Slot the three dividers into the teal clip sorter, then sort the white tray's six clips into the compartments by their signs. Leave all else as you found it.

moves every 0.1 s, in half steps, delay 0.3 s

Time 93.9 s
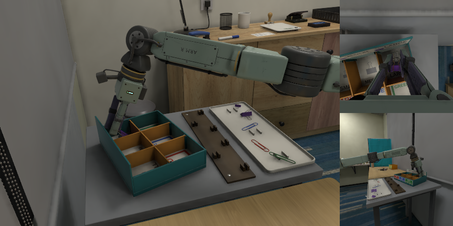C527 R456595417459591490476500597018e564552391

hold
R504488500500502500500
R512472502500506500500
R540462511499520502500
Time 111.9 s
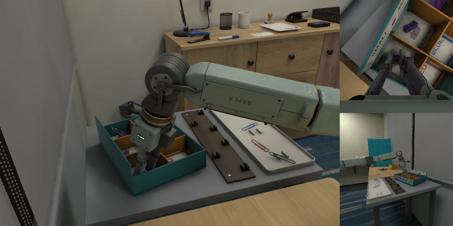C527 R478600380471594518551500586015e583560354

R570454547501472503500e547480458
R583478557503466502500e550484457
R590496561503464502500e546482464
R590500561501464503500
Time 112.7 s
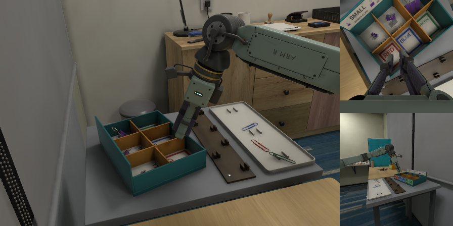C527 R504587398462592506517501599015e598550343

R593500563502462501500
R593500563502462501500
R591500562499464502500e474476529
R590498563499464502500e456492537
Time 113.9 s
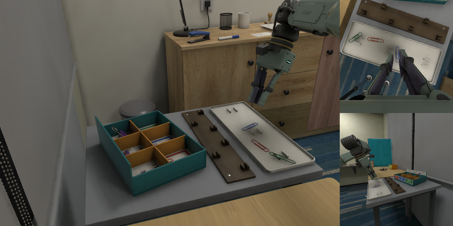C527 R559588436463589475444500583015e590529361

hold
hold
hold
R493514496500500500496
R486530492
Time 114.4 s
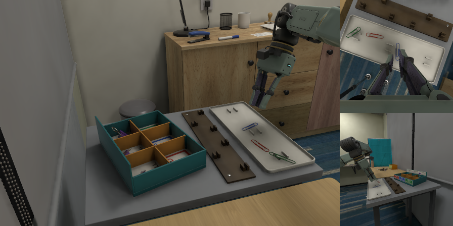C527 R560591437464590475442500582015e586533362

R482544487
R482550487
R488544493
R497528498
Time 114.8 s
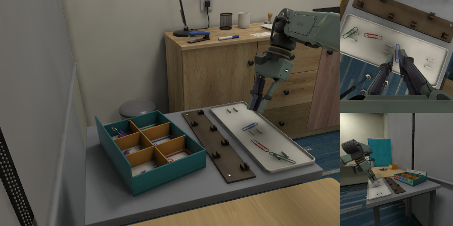C527 R558595436464590475442500582015e586534361

R502514501
hold
hold
hold
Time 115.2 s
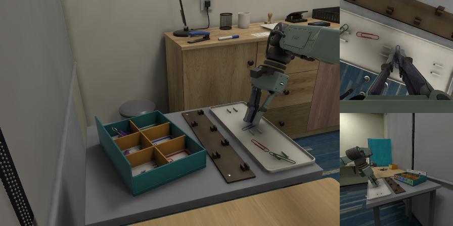C527 R556603434464590475442500582011e585538360

hold
R495500504
R492500509
R491500511
R491500511
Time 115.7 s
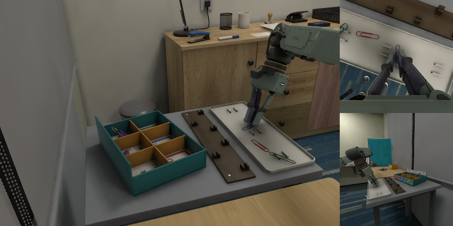C527 R556603434464590475442500582011e585538360

hold
R499500502
hold
hold
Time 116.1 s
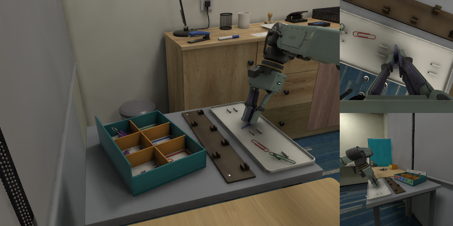C527 R554603436464590475442500582011e583538362

hold
R500500500500500500489
hold
hold
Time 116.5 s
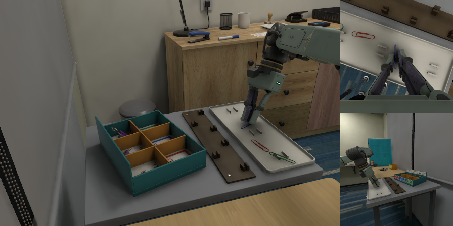C527 R554603437464590475442500582011e583538362

hold
R500490500
R500474500
R500454500
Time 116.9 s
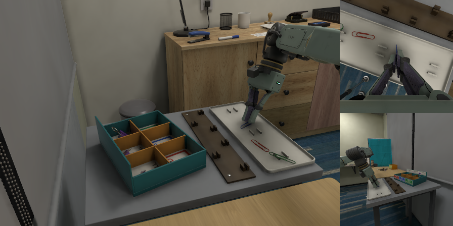C527 R554603437464590475442500582002e583538362

R500438500
R500440500
R500458500
R500478500
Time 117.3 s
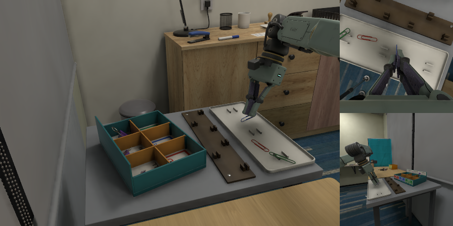C527 R554596437464590475443500582001e584536362

hold
R500498500
hold
hold
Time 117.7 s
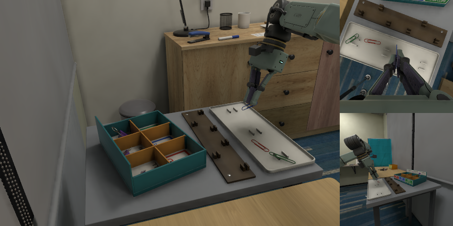C527 R554588437464590475442500582001e586531362

R482500495502502501500
R463500488e500520484
R435500477503504502500e504526477
R412500468505504503500
R404498463507504504500
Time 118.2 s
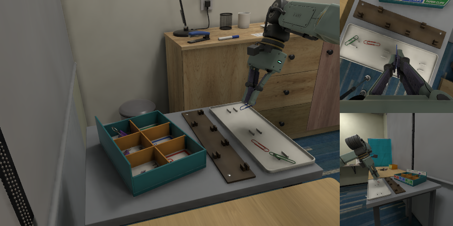C527 R552588436464590476443499582001e587532362

R401498464506504506500
R401498464506506506500
R399498463506506506500
R397498462506506506500
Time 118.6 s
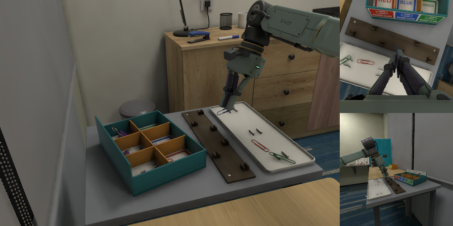C527 R533588429462590480445495584001e588537357

R396498464506504506500
R398498465506504506500
R403502465506506506500
R416522470506504506500
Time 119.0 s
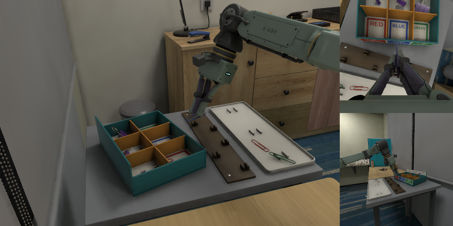C527 R511587420459590486449490585001e588542355

R435542477504504505500
R463554488
R488554498
R499542502
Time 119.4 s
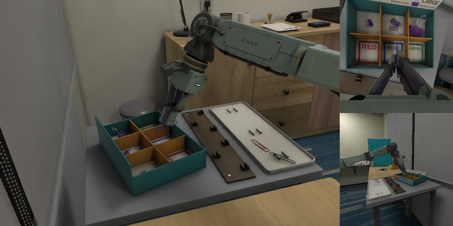C527 R492590413456589491451485586001e584547357

R500528500
R500514500
hold
hold
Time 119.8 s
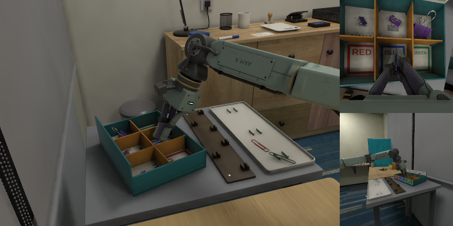C527 R489600412455589491453485587001e583553356

hold
R500500500500500500510
R500500500500500500504
hold
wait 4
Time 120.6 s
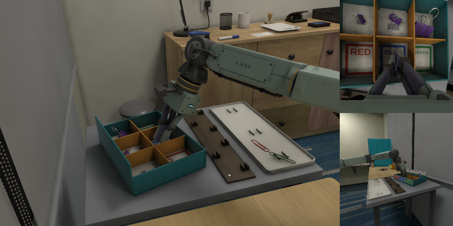C527 R489602412455589491453485587001e583554356

hold
R500490500
R500474500
R513452498500508500500e512486491
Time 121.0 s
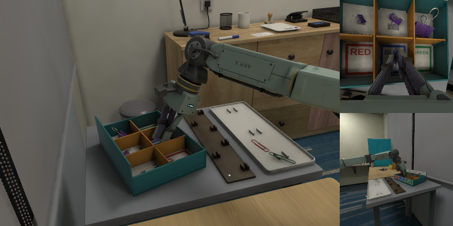C527 R489602412455589491453485587010e583554356

R533436494498524499500e528482475
R554440490496538500500
R570466487496550500500
R580488486495556497500
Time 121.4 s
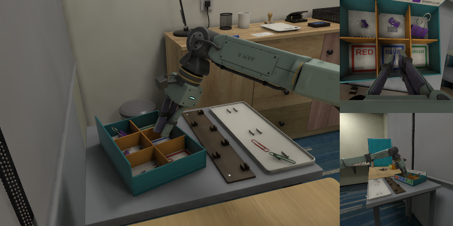C527 R491594412455589493457485589010e584552356

R582498485495558497500
R582500485494560499500
R582500485496560500500
R582500485496560500500
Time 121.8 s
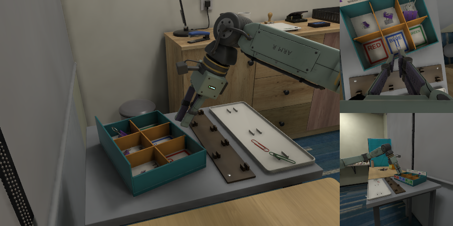C527 R507587409455589507492489599010e596551345

R584500486496560500500
R584500486495560501500
R582500485495558501500e551542476
R581500484496558502500e549546479
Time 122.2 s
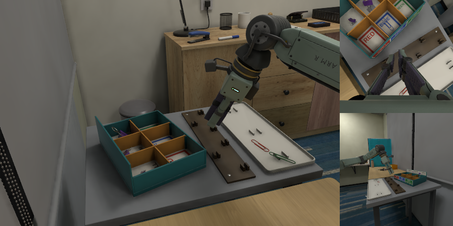C527 R525587406461589522536493593010e610557335

R582500485496558502500e547542483
R579504487497556501500e539540488
R569510489497550501500
R546516492499534502500
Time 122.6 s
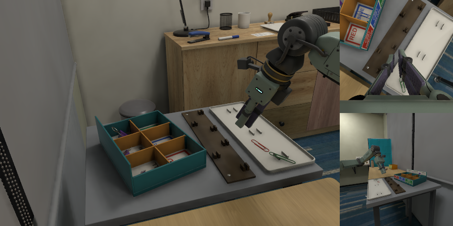C527 R542586403471590533572498569010e622566329

R523522500500518500500
R505520503
R499512502
hold
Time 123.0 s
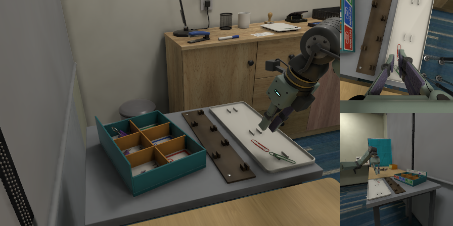C527 R555589401480590540590501544010e630575327

R500500500
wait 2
R497514505
R495532513
R494546519
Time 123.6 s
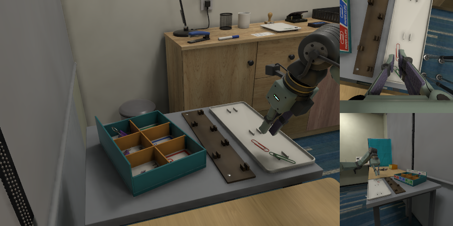C527 R555591401481590540590500543010e630576327

R492550518
R494542510
R497530505
R500514500
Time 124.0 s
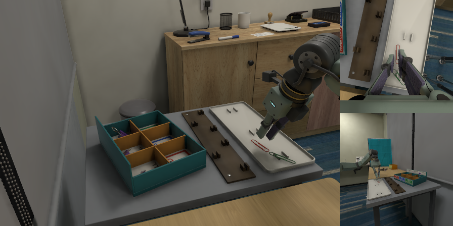C527 R554597404481590540590500543010e630579328

hold
R500502500498498499500
hold
hold
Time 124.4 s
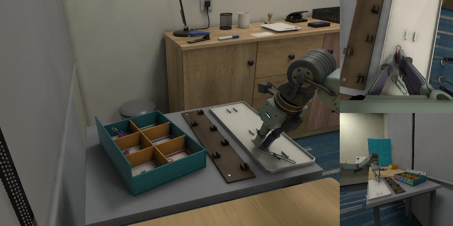C527 R553603405481590540590500543010e630583328

hold
R506502501
R511500504
R513500505
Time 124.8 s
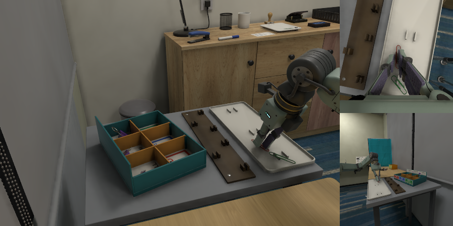C527 R553603405481590539590500544010e629582328

R513500505
hold
hold
hold
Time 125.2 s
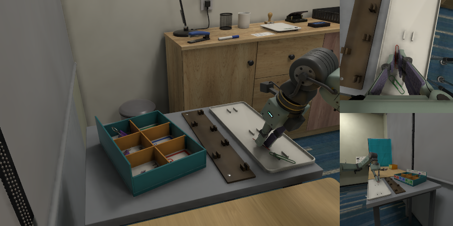C527 R555603406481590539590500544009e630582328

hold
R500500500500500500490
hold
hold
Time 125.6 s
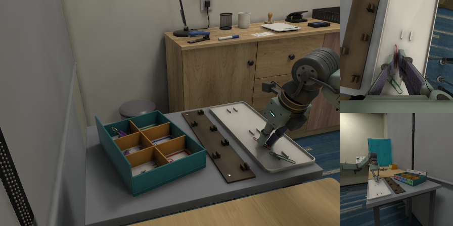C527 R556603407481590539590500544010e631583328

hold
hold
hold
R500498500
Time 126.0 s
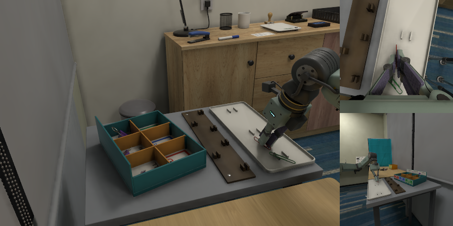C527 R556603407481590539590500544002e631583328

R500486500
R500468500
R500448500
R500436500
